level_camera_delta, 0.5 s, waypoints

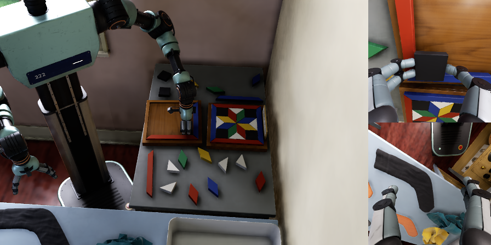R -577 1232 775, 0 100 0, 85 0 53, 126, tips 0 -75 146, 12 74 147, -12 74 147. L -2 1350 1146, 0 100 0, 2 0 100, 52, tips 0 36 135, 12 -33 132, -12 -33 132. Base. Camera 1402, -1 75 66, 100 1 0

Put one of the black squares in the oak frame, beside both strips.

R500500499500500500500 L500500499500500500485t500493498i500504499m500504499 B500500499
